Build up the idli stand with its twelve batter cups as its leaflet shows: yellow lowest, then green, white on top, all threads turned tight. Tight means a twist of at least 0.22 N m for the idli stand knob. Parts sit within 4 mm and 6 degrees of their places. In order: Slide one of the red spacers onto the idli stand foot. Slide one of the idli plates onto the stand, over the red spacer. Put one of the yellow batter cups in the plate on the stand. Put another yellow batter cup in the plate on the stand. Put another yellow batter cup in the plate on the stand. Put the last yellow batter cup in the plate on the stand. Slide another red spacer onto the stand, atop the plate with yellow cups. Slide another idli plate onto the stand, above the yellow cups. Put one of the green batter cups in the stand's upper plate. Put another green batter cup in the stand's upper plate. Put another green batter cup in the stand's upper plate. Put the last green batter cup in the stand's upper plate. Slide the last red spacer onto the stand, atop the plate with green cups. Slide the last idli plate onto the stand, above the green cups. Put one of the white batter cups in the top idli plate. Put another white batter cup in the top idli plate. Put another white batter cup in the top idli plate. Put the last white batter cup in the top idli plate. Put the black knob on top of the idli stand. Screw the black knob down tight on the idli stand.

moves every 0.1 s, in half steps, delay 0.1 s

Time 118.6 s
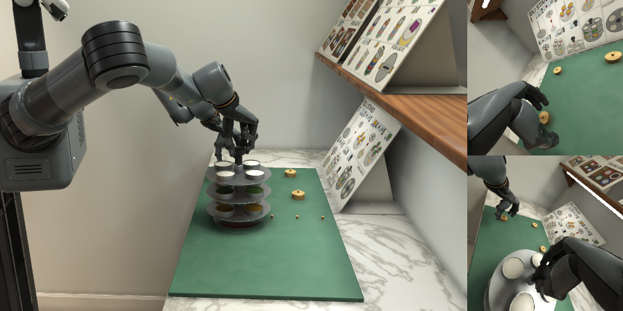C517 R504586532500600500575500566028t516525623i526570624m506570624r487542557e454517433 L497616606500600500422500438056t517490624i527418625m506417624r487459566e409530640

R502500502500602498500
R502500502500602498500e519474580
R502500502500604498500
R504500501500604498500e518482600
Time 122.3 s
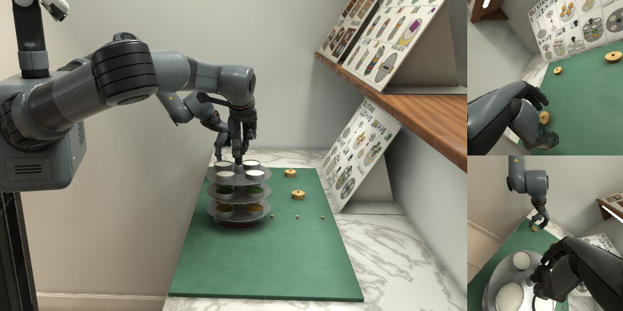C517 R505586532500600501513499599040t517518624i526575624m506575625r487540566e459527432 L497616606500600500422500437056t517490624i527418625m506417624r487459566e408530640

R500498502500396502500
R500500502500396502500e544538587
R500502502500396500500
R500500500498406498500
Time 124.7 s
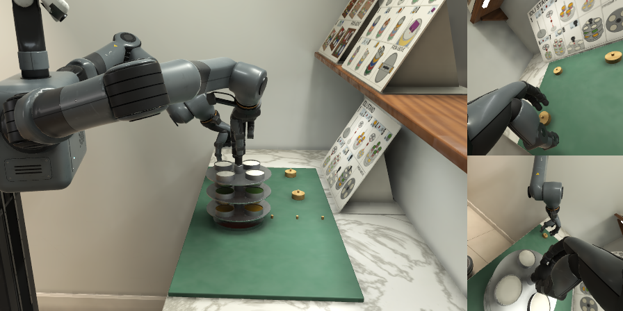C517 R505586532500600500505500600028t516525623i526570624m506569624r487540560e460530433 L497616606500600500422500438056t517490624i527418625m506417624r487459566e409530640

R498500502502576498500t503518495r500501498
R498500502502576498500e484466504
R500500502500576498500e492466517
R501500504500582498500t504518495r500501499
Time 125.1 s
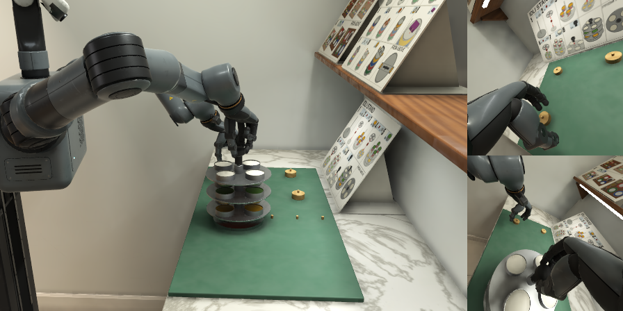C517 R505586532500600501560500580028t515525623i526570625m506569624r487541558e455520431 L497616606500600500422500438056t517490624i527418625m506417624r487459566e409530640

R501500504500592498500e514480544
R503500504500600498500
R503500504498604498500e524474583
R503500504498604498500
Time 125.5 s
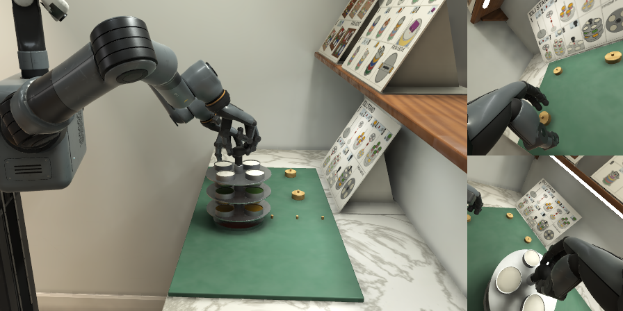C517 R504586532500600502597500525028t515525623i526570625m506569624r487542557e457515440 L497616606500600500422500438056t517490624i527418625m506417624r487459566e409530640

R505500503498604498500e518482602
R505500503498604498500
R504500501496604499500
R506500501496602499500e509508594
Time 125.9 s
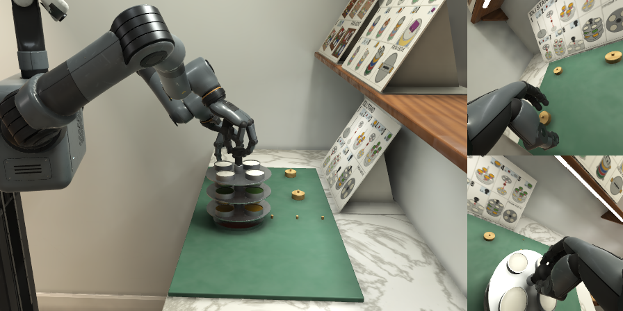C517 R504587533500600502586501450028t515525623i526570625m506569624r487542557e461512460 L497616606500600500422500437056t517490624i527418625m506417624r487459566e409530640

R506500501498602500500e495496596
R504500499498588500500e478482590
R504500499498562500500e474480572
R504500499498536500500t506518496r500501500e480486545
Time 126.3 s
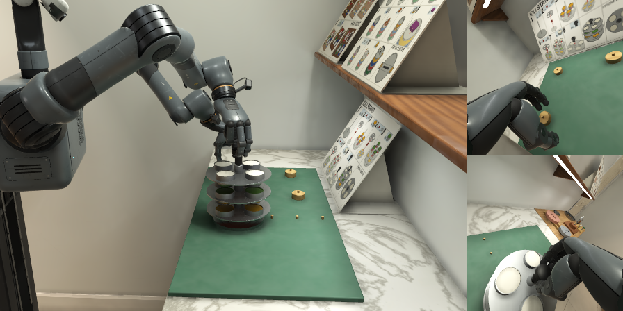C517 R505587533501600501531501405028t515525623i526569624m506569624r487542557e460511479 L497616606500600500422500437056t517490624i527418625m506417624r487459566e409530640

R504500499500516500500
hold
hold
hold
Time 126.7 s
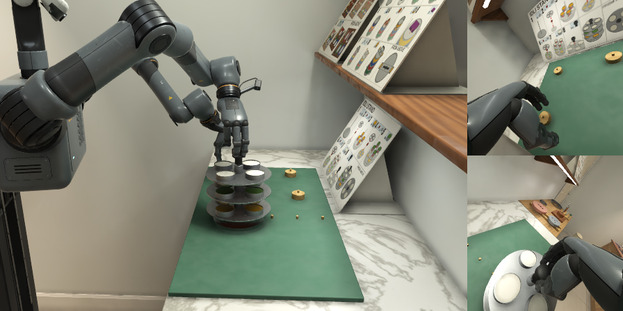C517 R504587533501600502514501401028t516525623i526570625m506569624r486543557e458509484 L497616606500600500422500437056t517490624i527418625m506417624r487459566e409530640

R506500499498498502500t502509498i500496499m500496499e495496507
R508498499498494502500t500499500i500499500m500499500e491492509
R506498499498482500500i500501500m500501500
R504500499500466500500t500499500i500502500m500502500
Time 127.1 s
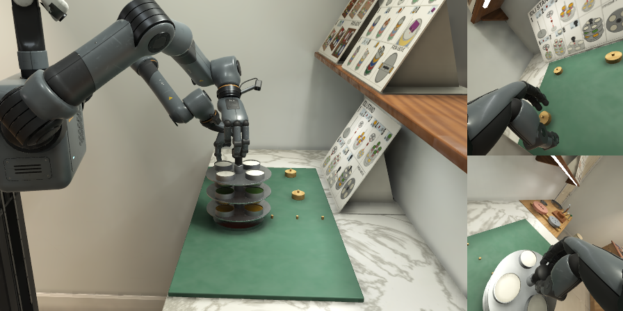C517 R505587533500600501516501401030t515523624i526570625m506569624r486543557e457508485 L497616606500600500422500438056t517490624i527418625m506417624r487459566e409530640

R504500499500436500500t501499500i500503500m500502500
R500500500500410500500t501498500i500503500m500503500e488470441
R496498499500400500500t501496500i500503500m500504500r500498504
R496498499500396500500m500503500r500498506
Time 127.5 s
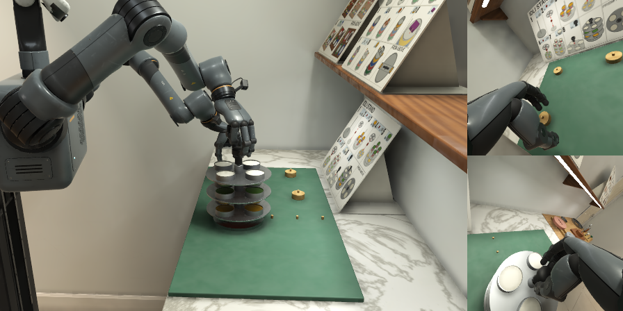C517 R506587533500600501557501418035t516521624i526573625m506572625r486543557e455504477 L497616606500600500422500438056t517490624i527418625m506417624r487459566e409530640

R498498498500396500500r500498507e491492404
R498500498500396500500r500499505
R498500500502396502500t500501500r500500504e490514400
R498502498502396502500r500500502
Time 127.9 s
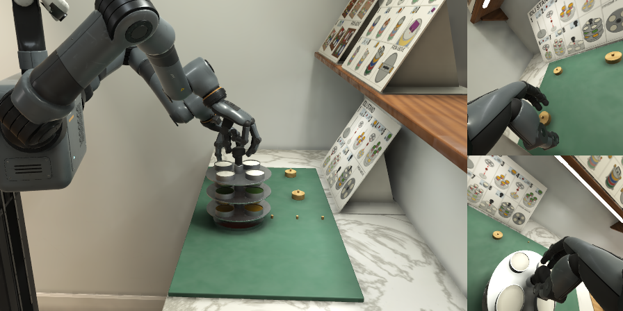C517 R505586533500600501598500482041t516518624i526575625m506575625r487540564e453502457 L497616606500600500422500438056t517490624i527418625m506417624r487459566e409530640

R498500498502396500500
R499500496502400500500r500500501e489526435
R504498497502412500500
R504498499502424500500
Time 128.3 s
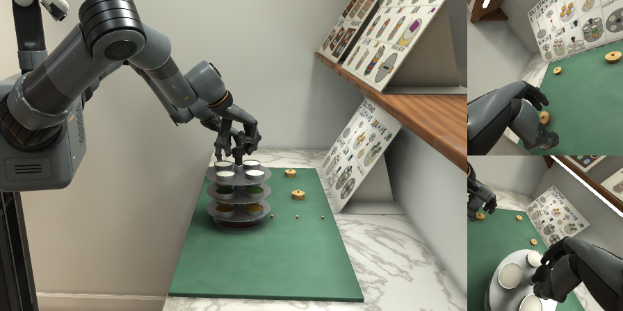C517 R504587533499600501583500556040t517519624i526575625m506575625r487540566e451507440 L497616606500600500422500438056t517490624i527418625m506417624r487459566e409530640

R502500502500430500500e513534480
R502500500500430500500e529564474
R502500498500426500500e539588474
R504498497502422500500e545600488
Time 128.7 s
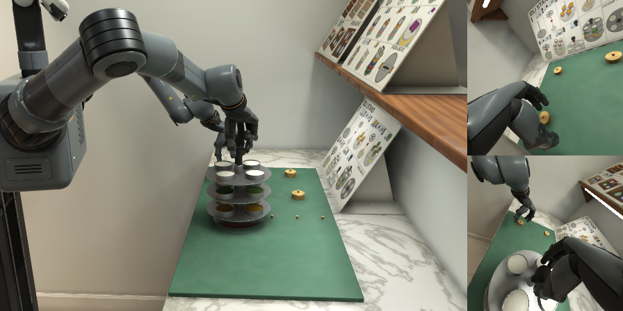C517 R505586533500600501548500588040t517519624i526575625m506575625r487541567e454516434 L497616606500600500422500438056t517490624i527418625m506417624r487459566e409530640

R502500498502412502500e548596511
R502500498500402502500
R502500500500396500500
R500500502500396500500e544538585
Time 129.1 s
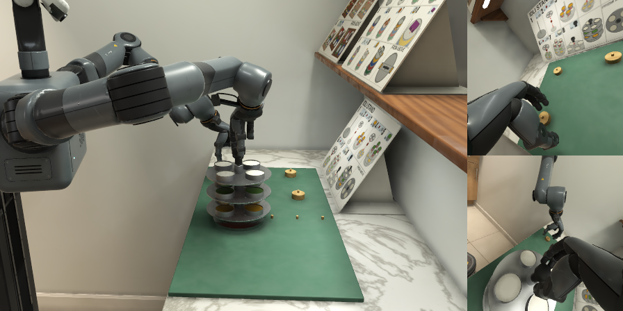C517 R505587532500600501478499598040t517519624i526575625m506575625r487541567e464535436 L497616606500600500422500438056t517490624i527418625m506417624r487459566e409530640

R500502502498396500500
R500500500498404500500
R500502500498430498500e517506574
R500500500498456498500
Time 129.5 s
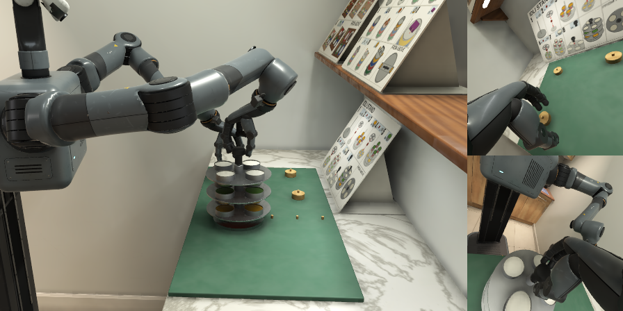C517 R505587532499600502417498556040t517519624i526575625m506575625r487541567e472542455 L497616606500600500422500437056t517490624i527418625m506417624r487459566e409530640

R500500498496480499500
R500500498
hold
hold
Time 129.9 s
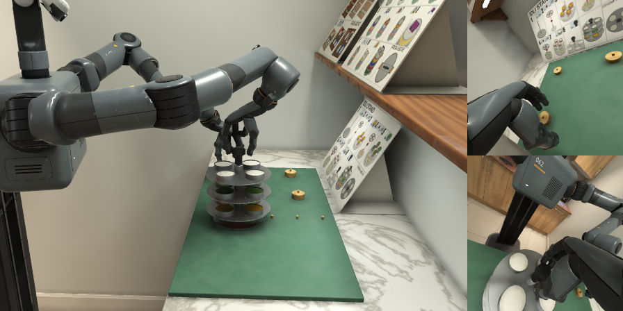C517 R505587532500600501408499538040t517519624i526575625m506575625r487541567e473542461 L497616606500600500422500437056t517490624i527418625m506417624r487459566e409530640

R498500498t500504500i500496500m500496500
R494498499500504498500t500510500i499491500m500490500
R496498499500518498500t500503500i500499500m500499500
R500500498500534500500t501507498i500498499m500498498r500500498
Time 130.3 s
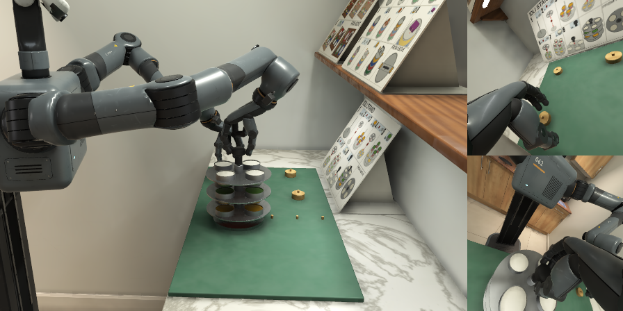C517 R505587532500600500408500539032t516523624i526571625m506571625r487541567e472541460 L497616606500600500422500438056t517490624i527418625m506417624r487459566e409530640

R500500498500562500500t502514496i500495498m500496497r500500497
R500500500500590500500t502517495i499492498m500493497r500500497e474480413
R498500498502602500500t502515496r500500497
R498498500502602500500t502515496i499491498m500493498r500500497e458464415
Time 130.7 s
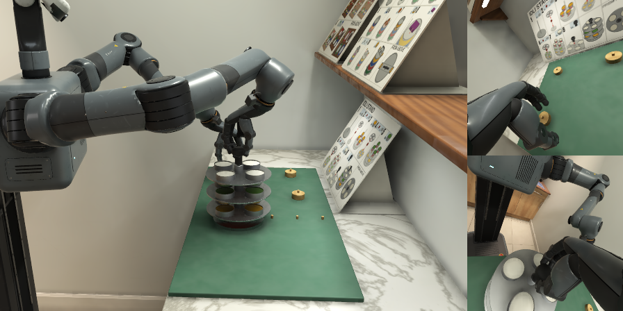C517 R505587532501600499434501576029t516525623i526571624m506570623r487541564e469540448 L497616606500600500422500438056t517490624i527418625m506417624r487459566e409530640

R498498500502600500500r500500497
R498498502502598500500r500500497e454446446
R500500502502590498500r500500497
R500500502502582498500e468446486
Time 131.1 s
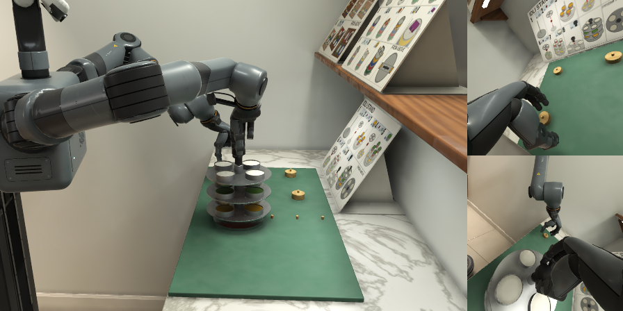C517 R505587532500600500504500600028t516525623i526570624m506570623r487541560e460530433 L497616606500600500422500438056t517490624i527418625m506417624r487459566e409530640

R500498502502578500500m500493499r500501498
R500498502502578500500
R500500502500578498500e494472515
R500500502500586498500r500501499
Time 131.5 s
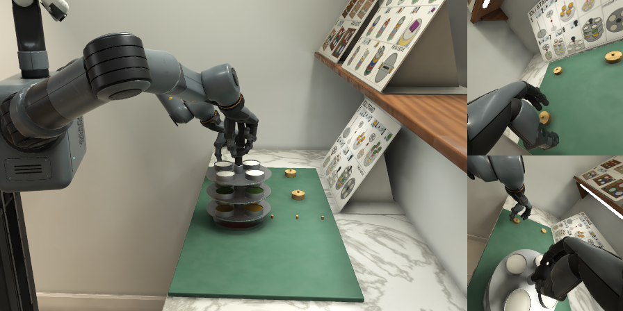C517 R505587532500600500560500580028t516525623i526570624m506569624r487541558e455521431 L497616606500600500422500438056t517490624i527418625m506417624r487459566e409530640

R500500502500596500500
R503500504502602500500e521476564
R503500504500604498500
R502500502500604498500
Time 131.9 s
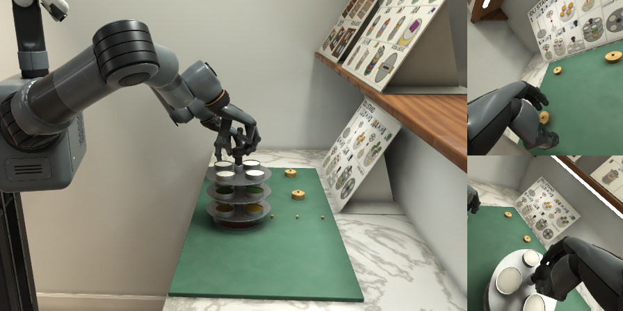C517 R504587532500600501597500523028t516525623i526570624m506569624r486542557e458516440 L497616606500600500422500437056t517490624i527418625m506417624r487459566e409530640

R504500501500604500500e520484596
R504500501500604500500
R504500501498604500500t504517496m500495498
R504500501498602500500e509508592
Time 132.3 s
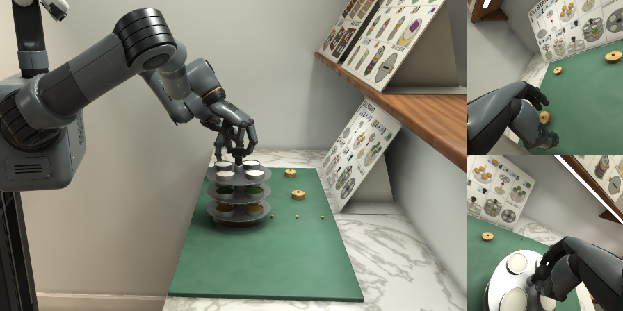C517 R505587533501600501585500448028t515524623i526569624m506569624r486542557e462513460 L497616606500600500422500437056t517490624i527418625m506417624r487459566e409530640

R504500499498602500500e491494594
R504500499500586500500e478480586
R504500499500560502500e475478564
R504498497502534502500e481484539
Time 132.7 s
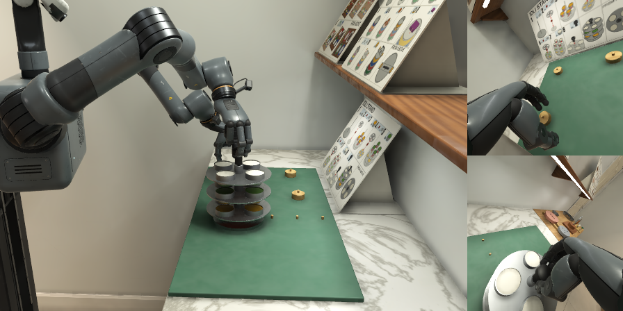C517 R505587533501600500530500405028t515524623i526569624m506569624r486542557e461512479 L497616606500600500422500437056t517490624i527418625m506417624r487459566e409531640

R504498497502514502500
hold
hold
Ri499494499
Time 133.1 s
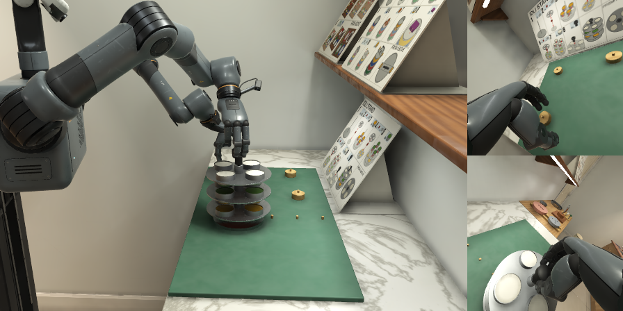C517 R505587533501600501515501401028t515524623i526569624m506569624r486542557e459510484 L497616606500600500422500437056t517490624i527418625m506417624r487459566e408531640

Rt502508498i500497499m500497499e497496505
R504498499500496502500t500499500i500500499m500501500e491488507
R504498499500484502500i500501500e486480504
R502500500500466502500t500499500i500502500m500502500
R500500500502436502500t501499500i500503501m500502500
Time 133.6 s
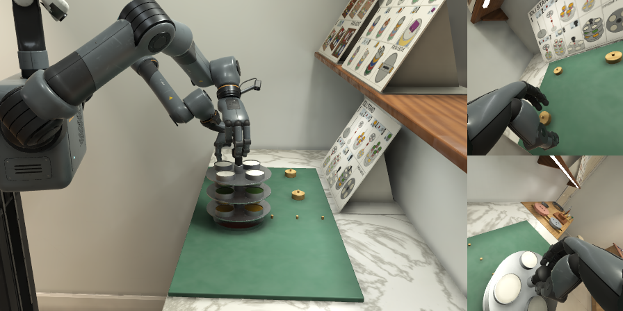C517 R505587533501600501520501402032t515522623i526570624m506570624r486542557e457507485 L497616606500600500422500438056t517490624i527418625m506417624r487459566e409530640

R498500500502410502500t500498500i500503500m500503500
R496500499502398500500
R495500497500396500500
R496502499500398502500
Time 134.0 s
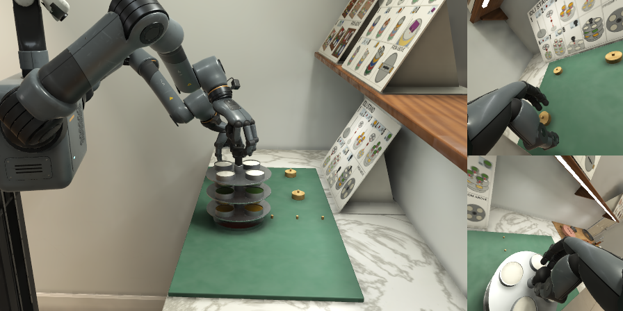C517 R506586533500600501572501431038t515519623i526573624m506573624r486542557e455503472 L497616606500600500422500438056t517490624i527418625m506417624r487459566e409530640

R496502501502398502500e492508398
R498502500502396502500
R498500498502396502500t501500500r500499502e488526403
R497502496502396502500r500499505
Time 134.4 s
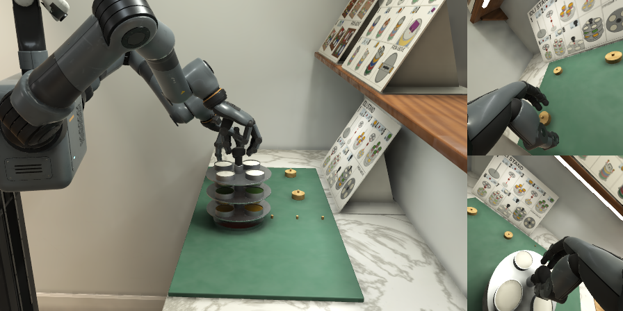C517 R505586533500600501600500501038t515519623i526573624m506574624r486542557e454504451 L497616606500600500422500438056t517490624i527418625m506417624r487459566e409530640

R498502498502398502500i500501500m500501500r500498506e487526435
R500498500504410499500t501500500r500499506
R502498500504424499500i500501501r500499505
R502498502502430500500i500501501r500500503
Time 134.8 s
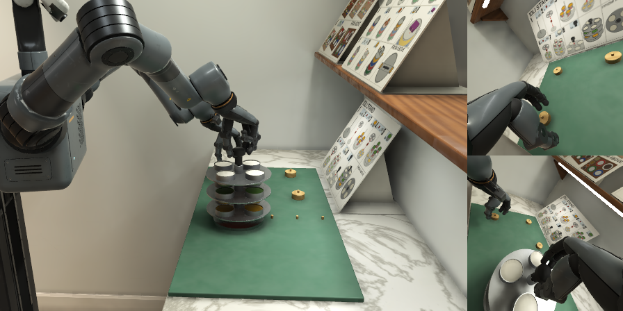C517 R505587532500600501573500568039t516519623i526574624m506575624r487540563e451509437 L497616606500600500422500438056t517490624i527418625m506417624r487459566e409531640

R502500502500430502500e529560478
R502500500500428502500r500500501e541588476
R501500496502424500500e542598486
R502500498502412500500e546596512
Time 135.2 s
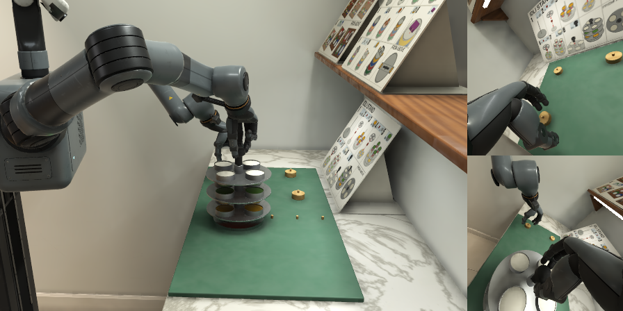C517 R505587532500600501528499596040t516519623i526575625m506575624r487540566e457521433 L497616606500600500422500437056t517490624i527418625m506417624r487459566e409530640

R502500498500402500500
R500500500500396502500
R500500502500396502500e544536587
R502500502500396500500
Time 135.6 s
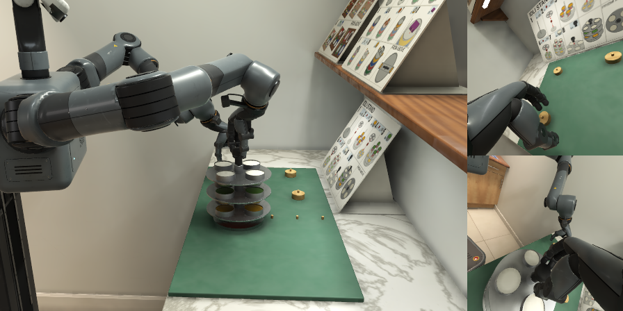C517 R505587532500600501459499591040t517519623i526575625m506575624r487540567e466538440 L497616606500600500422500438056t517490624i527418625m506417624r487459566e408531640

R502500500500406498500
R500502500498430498500
R498500500496456499500e507498550
R498498500496480499500
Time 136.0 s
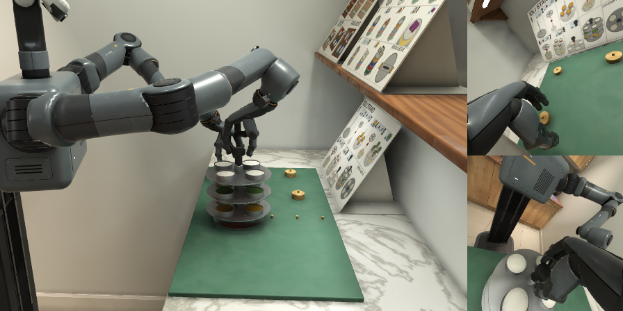C517 R506587532500600502411499546040t517519623i526575625m506575624r487540567e472543457 L497616606500600500422500437056t517490624i527418625m506417624r487459566e409530640

hold
hold
hold
hold
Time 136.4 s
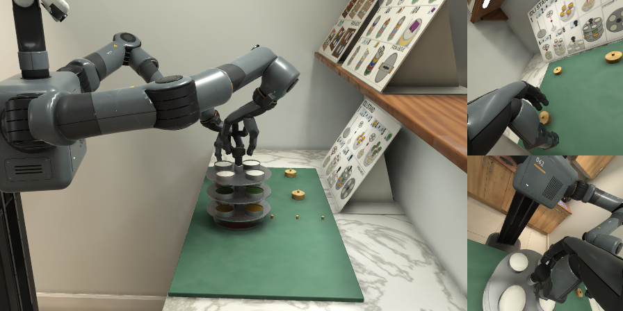C517 R505587532500600501408500538040t517519623i526575625m506575624r487540567e473542461 L497616606500600500422500438056t517490624i527418625m506417624r487459566e408531640

R498500498i500498500
R495500497500504500500t500506501i499493500m500494501
R497500496500518500500t500510501i499494500m500489501
R500500498500534500500t500506500i499494500m500493500
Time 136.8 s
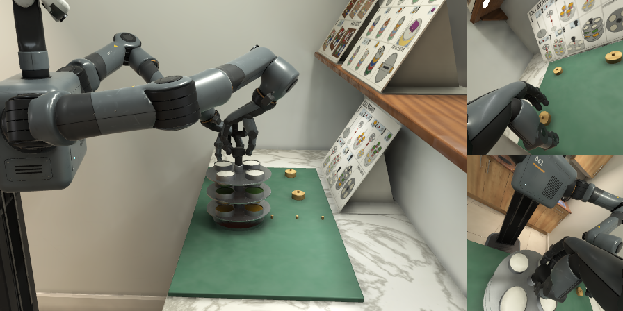C517 R505587532500600501409500541033t517522624i526571625m506572625r487540567e472542460 L497616606500600500422500438056t517490624i527418625m506417624r487459566e409531640

R500500500500564500500t501501499i500498499m500498499
R502502500500590500500t501508498i500495499m500496498r500500499e476482415
R502502498500602500500t501516496i499492498m500493497r500500497
R500500498502604500500t501519495i499490498m500491497e460466415
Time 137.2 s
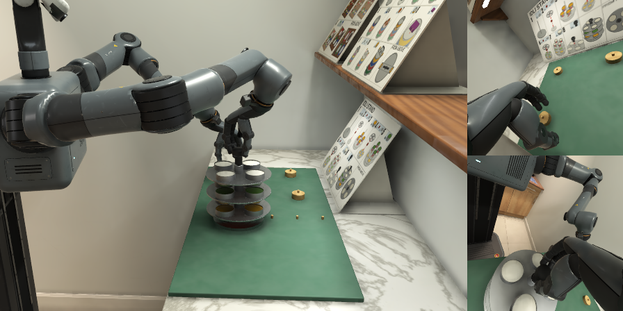C517 R505587532500600500442501581030t517524624i526570625m506570625r487540566e470540447 L497616606500600500422500438056t517490624i527418625m506417624r487459566e408530640

R500500500502602500500i499489497m500490496r500500497
R500500500502598500500r500500497e454446446
R502500500500592498500r500500497e457436468
R502500500500584498500i499490498m500491497r500500497
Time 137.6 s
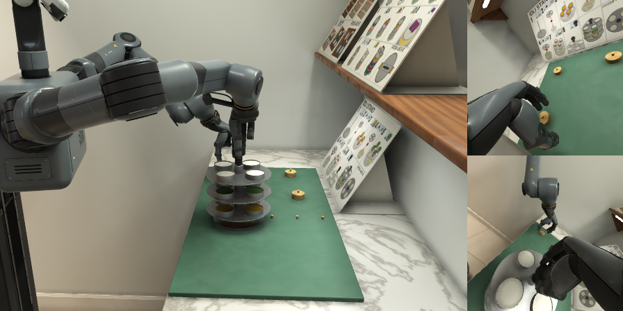C517 R505587532500600500513500599028t516525623i526569625m506570624r487540562e461531432 L497616606500600500422500438056t517490624i527418625m506417624r487459566e409530640

R502500500502580498500
R502500500502580500500t502518495r500501497e486468502
R502500500502580500500
R502500500500586498500e506476529
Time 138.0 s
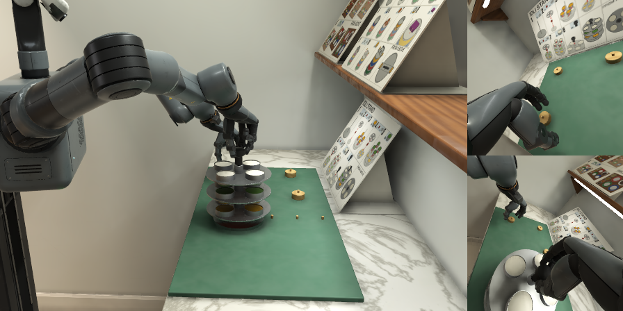C517 R505587532500600500567500574028t516525623i526569625m506570624r487541558e455522431 L497616606500600500422500437056t517490624i527418625m506417624r487459566e409530640

R502500500500596498500r500501499
R502500502500602498500
R502500502500604500500e524476582
R504500499500604500500
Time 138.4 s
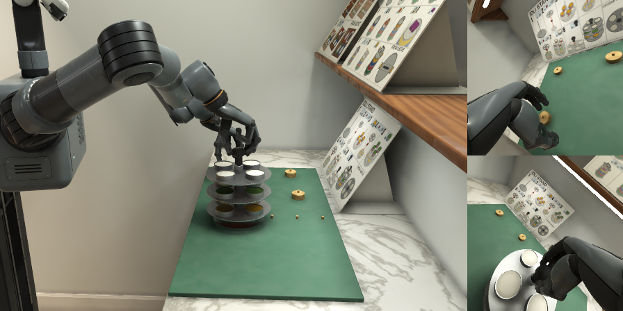C517 R504587533500600501599500512028t516524623i526569625m506569624r487542557e459518440 L497616606500600500422500437056t517490624i527418625m506417624r487459566e409530640

R504500499500602498500e518482598
R504500499500602498500
R504500499500604500500
R504500499498604500500e505504592
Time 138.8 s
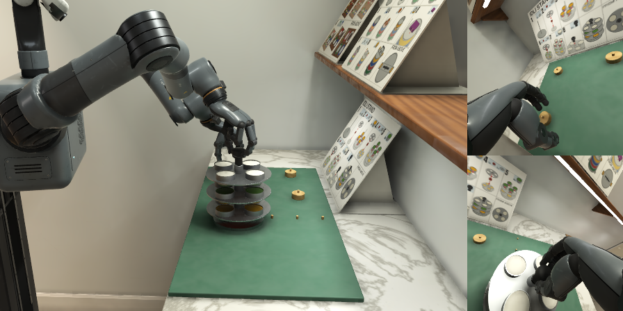C517 R505587533501600501579500439028t516524623i525568625m506569624r487542557e463514460 L497616606500600500422500437056t517490624i527418625m506417624r487459566e409530640

R502500498498602502500e484480599
R502500498500584502500e473472585
R502500498500556500500t504519496i499492498r500501499e478482560
R502500498500530500500
